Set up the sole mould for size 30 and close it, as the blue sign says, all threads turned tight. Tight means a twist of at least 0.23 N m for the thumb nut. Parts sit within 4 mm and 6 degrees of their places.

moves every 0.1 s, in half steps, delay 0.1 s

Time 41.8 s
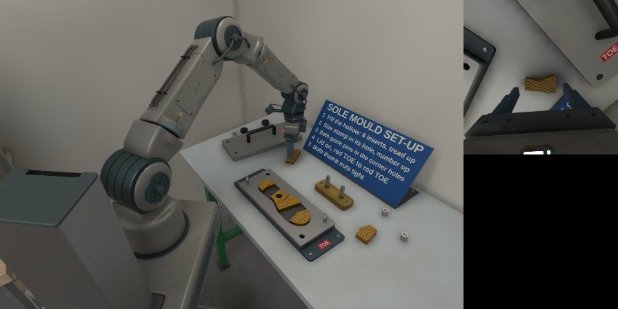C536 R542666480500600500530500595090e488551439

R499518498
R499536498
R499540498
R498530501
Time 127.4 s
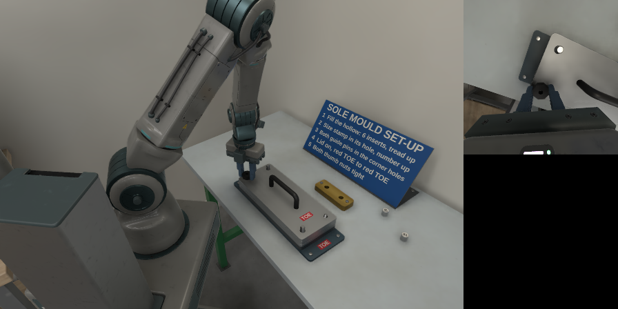C536 R500660439500600500581499441031e502527392

R500500500500608500500e473488525
R500500500500608500500
R500500500500608500500
R500500500500600500500
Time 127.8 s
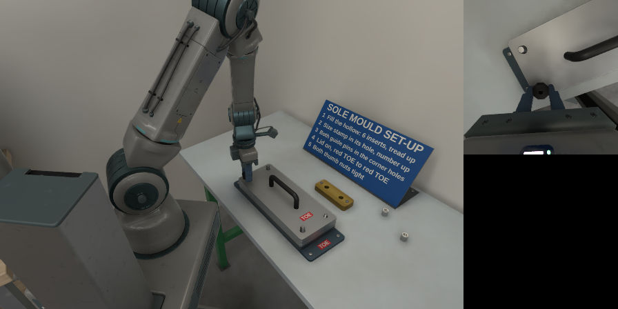C536 R500660439500600500515500401031e496524398

R500500500500564500500
hold
hold
hold
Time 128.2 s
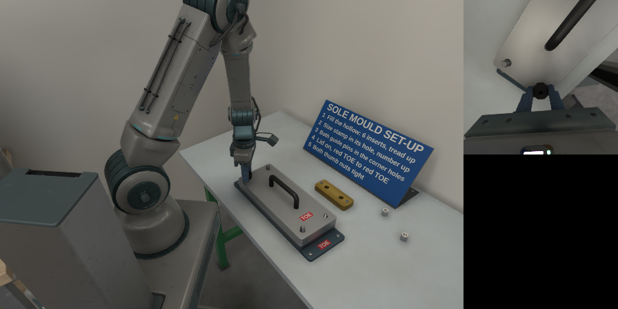C536 R500660439500600500477500403031e491522401

R500500500500500500512
hold
hold
hold
R500500500500476500500
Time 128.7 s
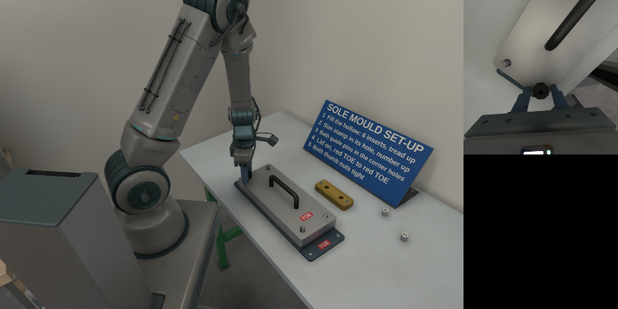C536 R500660439500600500477500403043e492522401

R500500500500434500500
R502500499500404500500
R502500499500394500500
R500500500500392500500
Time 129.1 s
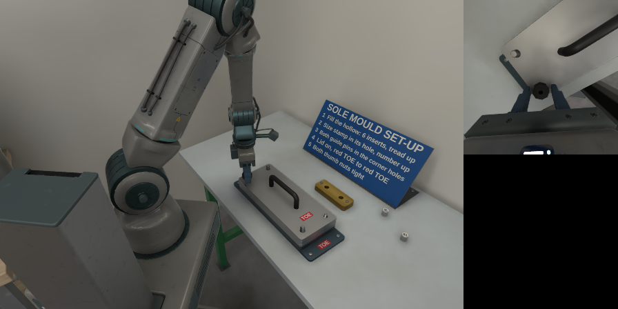C536 R500660439500600500518500402043e495523398

R498500501500392500500
R497500499500394500500
R500500500500394500500
R500500500500416500500
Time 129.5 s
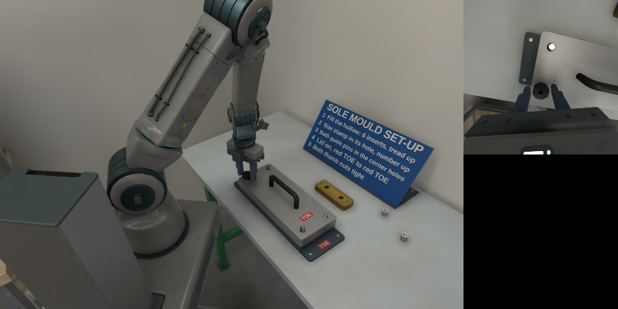C536 R500660439501600499582499443043e501526393

R500500500500458500500
hold
R500500500501500502500
R500500500501500502484
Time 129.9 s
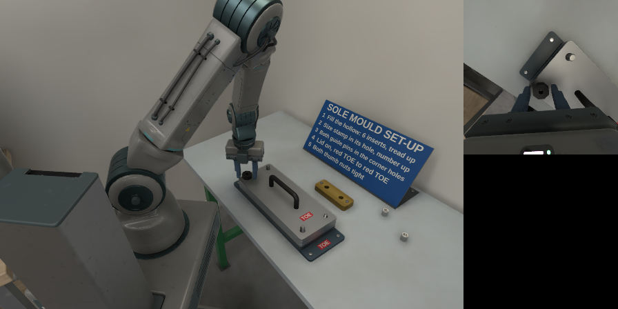C536 R500660439501600499597499478043e505528390

hold
R500500500
hold
hold
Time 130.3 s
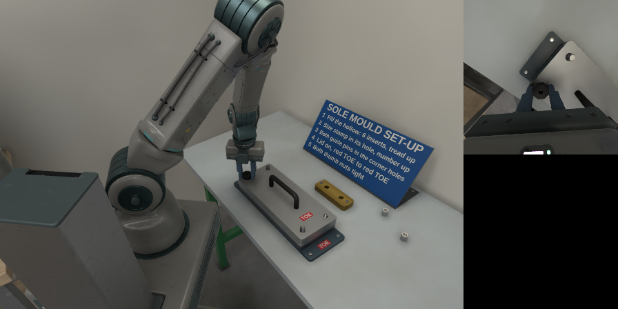C536 R500660439500600500598500478031e505529389

R500500500500502500495
hold
hold
R500500500500542500500
R500500500500586500500
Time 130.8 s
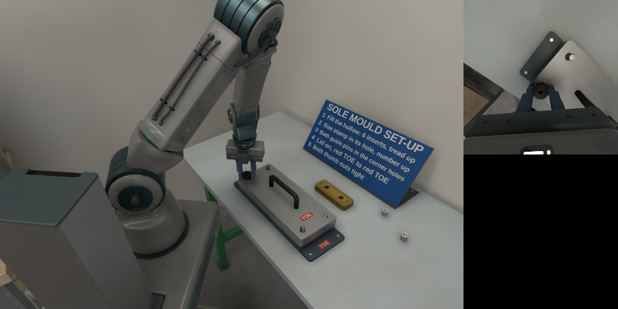C536 R500660439500600500597500477031e505529389

R500500500499606498500
R500500500499608498500
R500500500500608500500
R500500500500608500500
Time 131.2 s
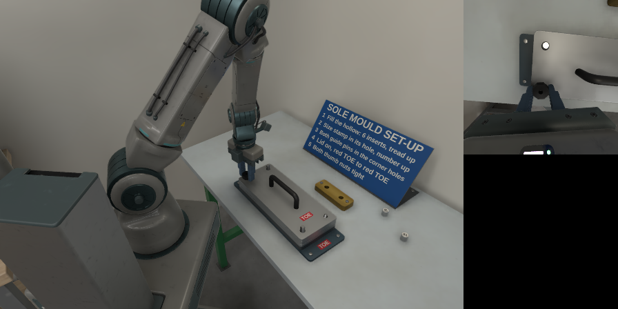C536 R500660439500600500560500420031e499525395

R500500500499608498500
R500500500498600501500
R502500499498564501500
hold
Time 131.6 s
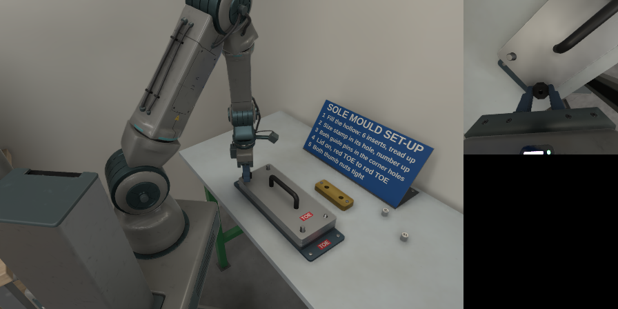C536 R499660439500600500496500400031e492522400

hold
hold
R502500499499500498512
hold
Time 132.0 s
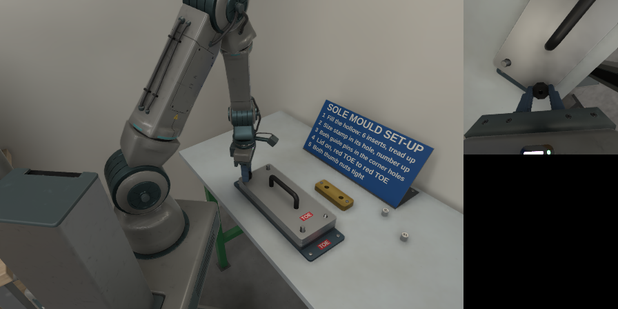C536 R499660439500600500477500403031e491522401

hold
hold
R498500501500474500500
R498500501500434500500
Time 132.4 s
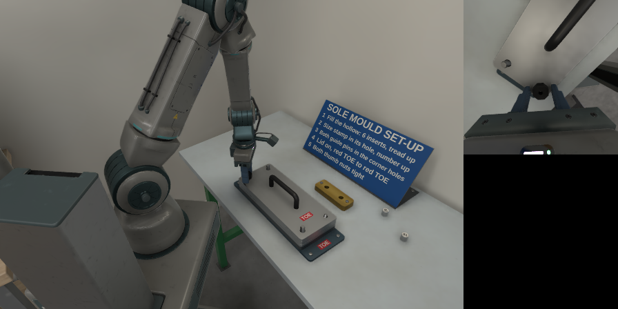C536 R500660439501600500479500402043e491522402

R500500500500404500500
R502500499500394500500
R500500500500392500500
R500500500500392500500e539520467
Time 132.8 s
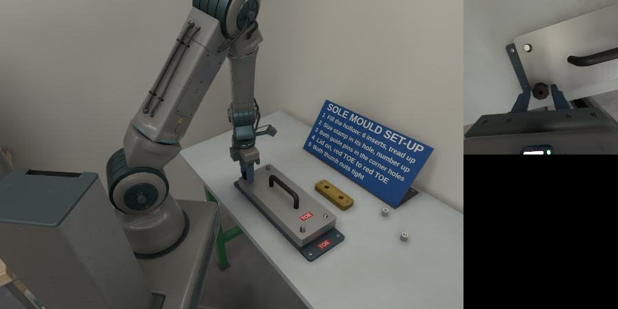C536 R500660439501600500545500411043e496524397

R499500498500394500500
R500500500500394500500
R498500501500416500500
R501500502500458500500
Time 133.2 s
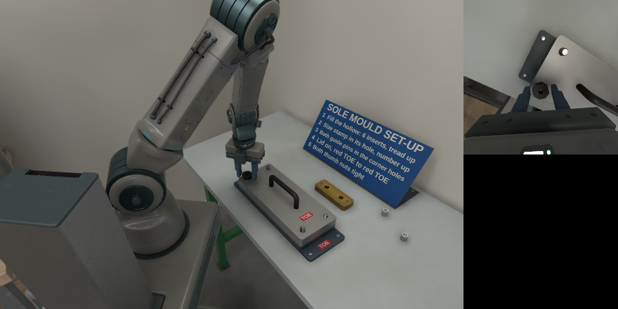C536 R500660439501600500595499467043e503528391

hold
hold
R500500500500500500484
hold
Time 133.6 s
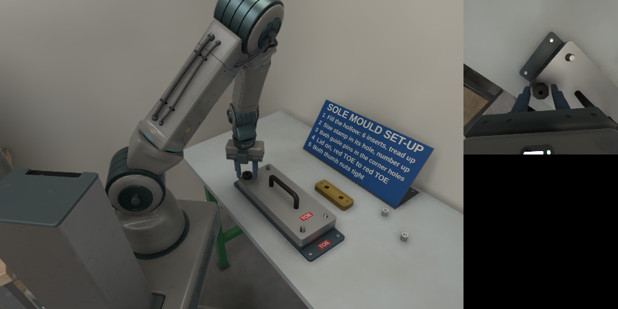C536 R500660439501600500597499477040e505529390

hold
hold
R500500500500500500495
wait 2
R499500498500544500500
R499500498500588500500
R499500498500608500500
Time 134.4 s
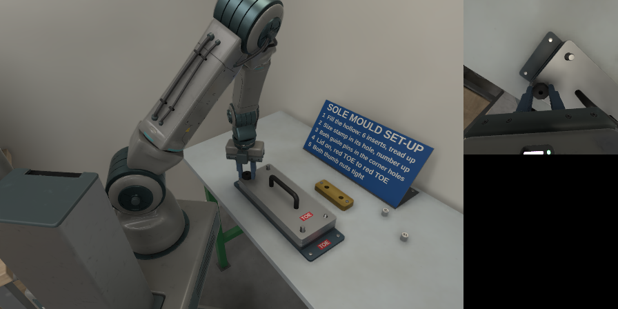C536 R500660439501600500594499467031e504528390

R499500498500608500500
R499500498500608500500
R500500500500608500500
R500500500500608500500
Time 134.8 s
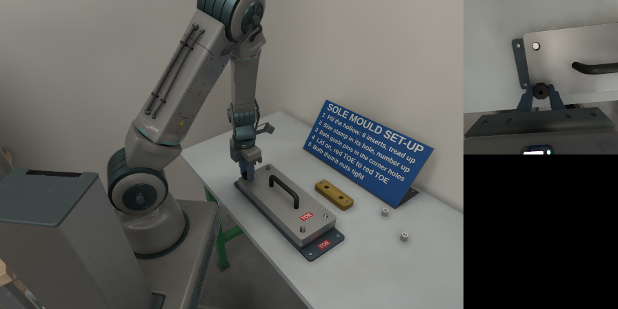C536 R500660439501600500544500410031e497524396

R500500500500600500500
R500500500500564500500
hold
hold
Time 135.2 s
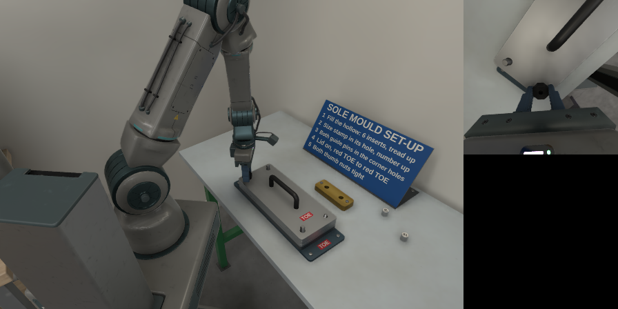C536 R500660439501600500479500402031e491522401

hold
R500500500500500500511
hold
hold
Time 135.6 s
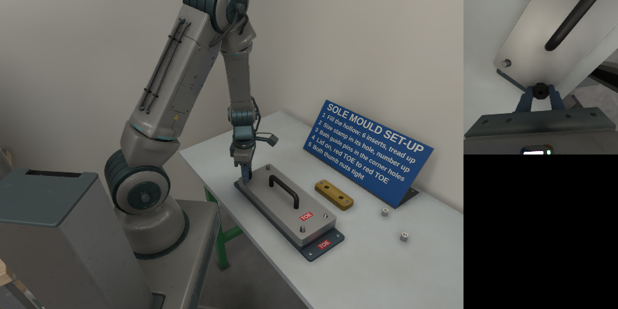C536 R500660439500600500477500403042e491522401

hold
R500500500500476500500
R500500500500434500500
R499500498500404500500
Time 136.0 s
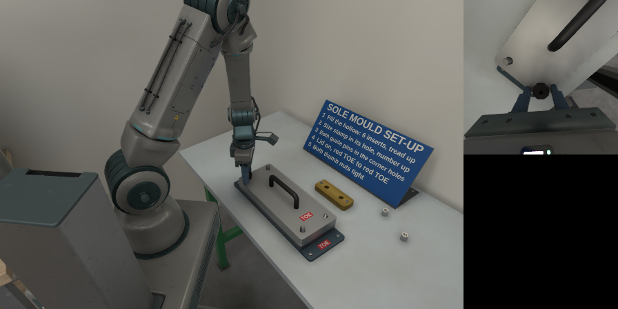C536 R500660439501600500490500401042e492522401

R499500498500394500500
R500500500500392500500
R501500502500392500500
R500500500501394502500
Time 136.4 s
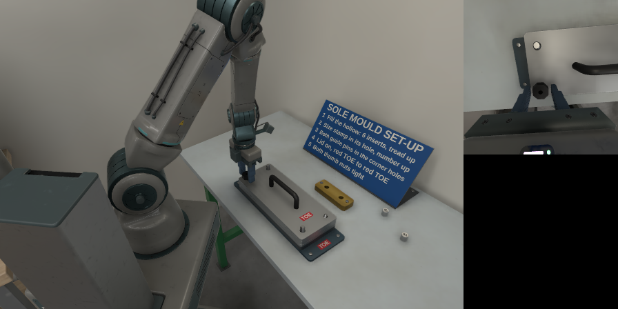C536 R500660439501600500562499422042e498525396

R500500500501394502500
R500500500500416500500
R500500500500458500500
hold
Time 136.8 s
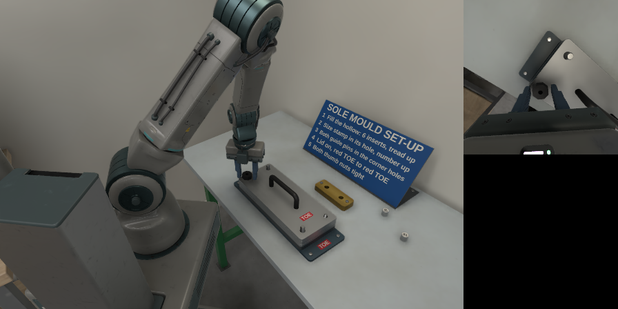C536 R500660439501600500597499476042e505528390

R500500500500500500500
R500500500500500500485
hold
R500500500
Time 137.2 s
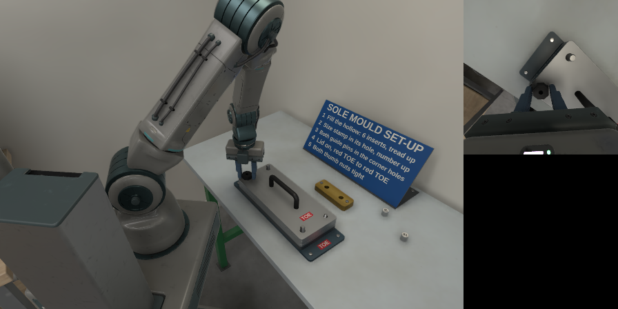C536 R500660439500600500598500478031e505529390

hold
hold
R500500500500502500495
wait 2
R500500500500542500500
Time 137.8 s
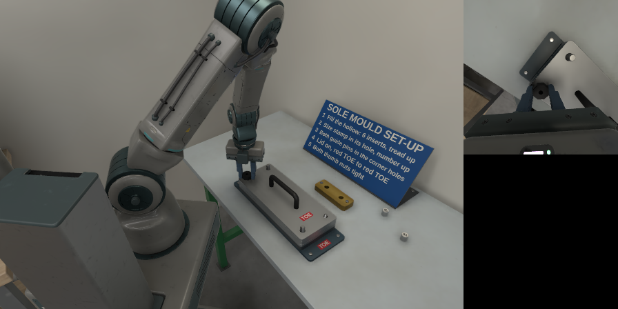C536 R500660439500600500597500477031e505529390

R500500500500586500500e477486519
R500500500500606500500
R500500500500608500500
R500500500500608500500
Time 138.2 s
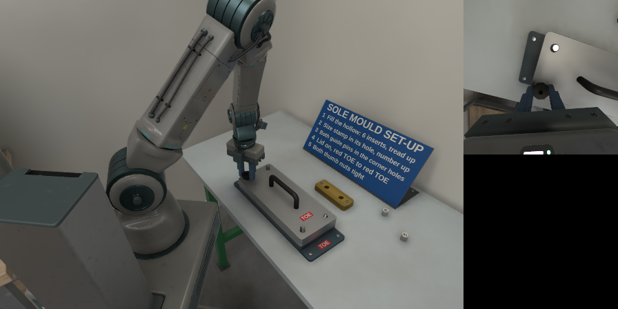C536 R500660439500600500581500441031e501526393

R500500500500608500500
R500500500500606500500
R500500500498600501500
R500500500498564501500
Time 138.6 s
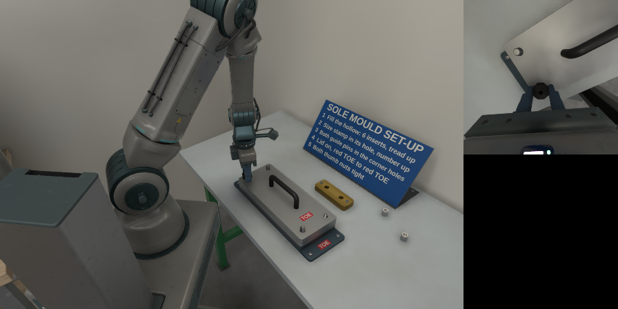C536 R500661439500600500506500400031e494523399

R500500500500524500500
hold
hold
R500500500500500500511
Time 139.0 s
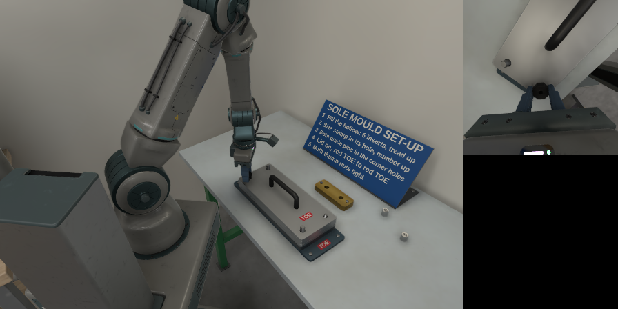C536 R500661439500600500477500403031e492522401

hold
R500500500500492500500
R500500500500456500500
R500500500500416500500
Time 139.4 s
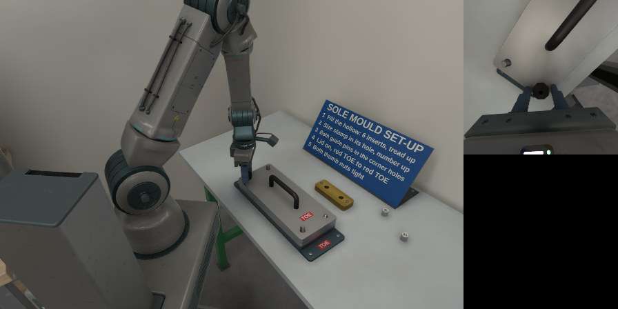C536 R500661439500600500479500402042e492523401

R500500500500396500500
R500500500500394500500
R500500500500394500500
R499500498500392500500
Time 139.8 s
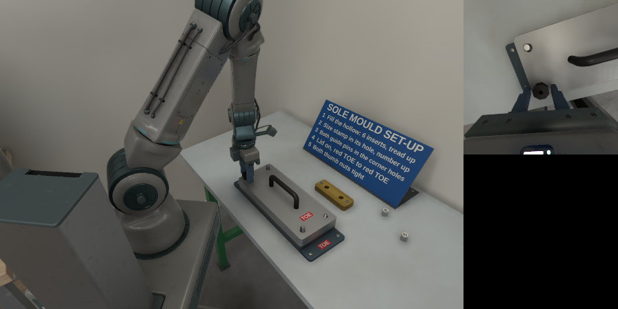C536 R500661439500600500545500411042e498525396

R500500500500392500500
R500500500500400500500
R500500500500436500500
R500500500
